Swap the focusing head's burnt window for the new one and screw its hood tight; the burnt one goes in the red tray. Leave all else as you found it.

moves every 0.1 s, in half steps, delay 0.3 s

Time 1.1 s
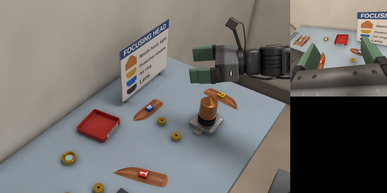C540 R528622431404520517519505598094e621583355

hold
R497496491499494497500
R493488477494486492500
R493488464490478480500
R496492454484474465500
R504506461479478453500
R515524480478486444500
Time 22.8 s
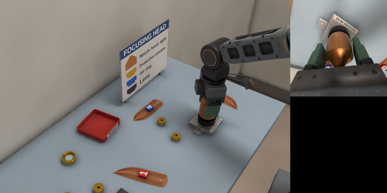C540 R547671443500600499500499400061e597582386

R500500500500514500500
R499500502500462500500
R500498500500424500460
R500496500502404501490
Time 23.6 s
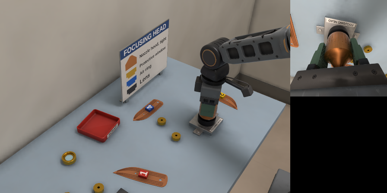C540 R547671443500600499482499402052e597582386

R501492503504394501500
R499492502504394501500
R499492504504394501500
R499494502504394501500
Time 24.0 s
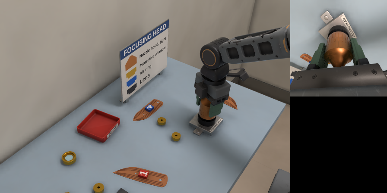C540 R547671443500600499548499413052e597582386

R499498502502394501500
R499500502502396501500
R499500502502410501500
R500500500502430501500
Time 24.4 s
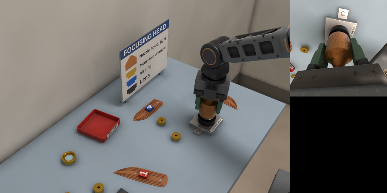C540 R547670443500600499598500480052e598582386

R500500500500460500500
hold
hold
hold
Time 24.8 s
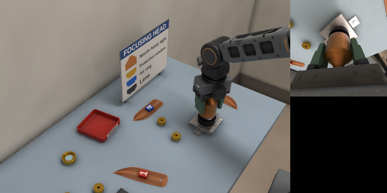C540 R547670443500600500592500539052e598582386

R500478500
R501456498
R503440499
R499434502
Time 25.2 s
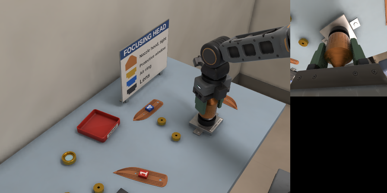C540 R547670443500600499587501549052e598582386

R493440516500502500500
R484454535500506500500
R473486565500510500500
R461514586500512500500
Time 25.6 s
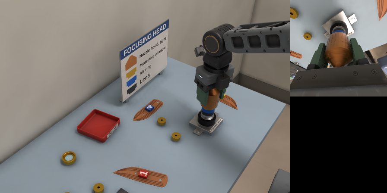C540 R547659443500600499587501549052e600581382

R459538594500514500500
R461554586500514500500
R471574562502510501500
R483588539502506501500
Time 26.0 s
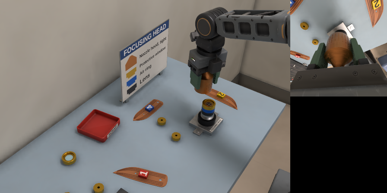C540 R542655455500600499590501543052e594584391

R493574516
R498550506
R500524500
hold
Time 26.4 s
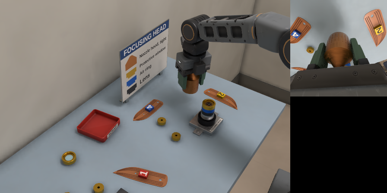C540 R536669469500600499593500537052e585591405

hold
hold
R500506500
R500516500
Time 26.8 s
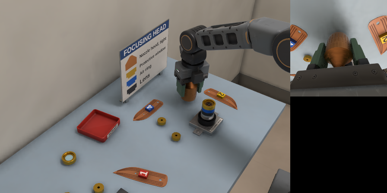C540 R536676470500600500593500536052e583593407

R500522500
R500520500
R501516498
R501512498500500500514
R500506500
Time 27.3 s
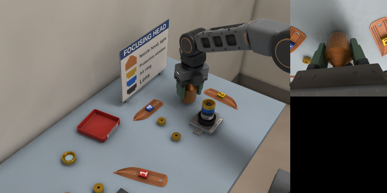C540 R536679470500600500593500536052e583594407

hold
hold
hold
hold
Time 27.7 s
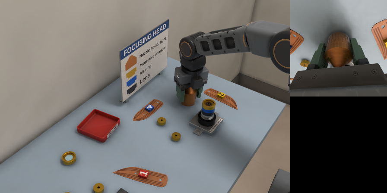C540 R536681469500600500593500536053e582594408

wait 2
R500480500
R500456500
R501428496502500501500
R504414489506500502500
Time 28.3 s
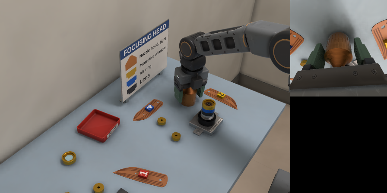C540 R536681469500600500593500536066e582594408

R516424465519500506500
R526448439532500512500
R534468423539500515500
R534480421541502516500
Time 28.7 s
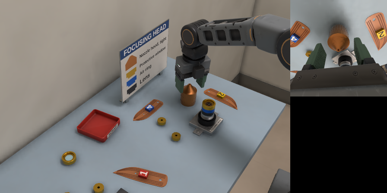C540 R536668469499600502593500536066e585591403

R533486425541502517500
R532488428537500516500
R526492445528500511500
R516496465517500506500
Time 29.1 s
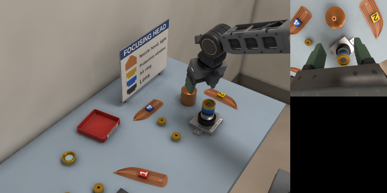C540 R542660454490595528593500536066e601581381

R507498485508500502500
hold
hold
hold
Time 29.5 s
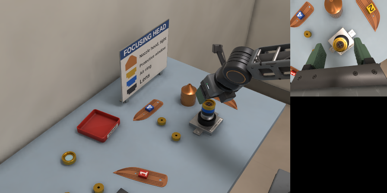C540 R547658443482586547593500536066e615580367

R498508506500500500486
R496518511
R494528517
R494532519
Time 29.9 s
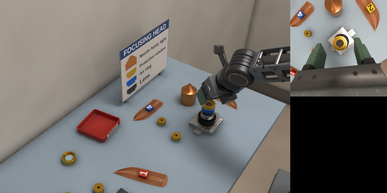C540 R548657442481585549593500536066e616580366

R494526517
R496518511
R498508506
hold
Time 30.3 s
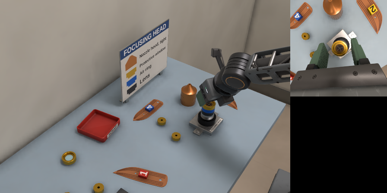C540 R547663445481585549593500536051e612580370

hold
R500500500498500499460
R500500500498500499460
R500500500500500500460
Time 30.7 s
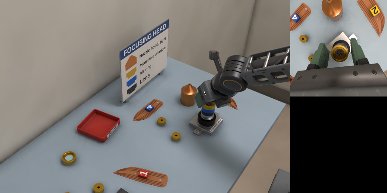C540 R546665447481585549593500536052e610580372

R500500500500500500460
R500500500500500500460
hold
hold
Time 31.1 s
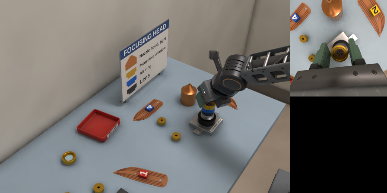C540 R546665447481585548593500536040e610580372

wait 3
R500486500
R494476498
R468482496500494500500
R435498493502490501500
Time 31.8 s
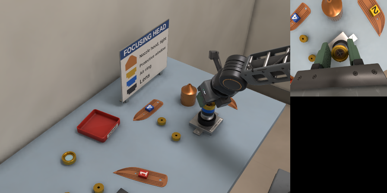C540 R546665447481585548593500536039e610580372

R406510492502484501500
R392514490501482503500
R388514489501482503500
R386514488501482503500
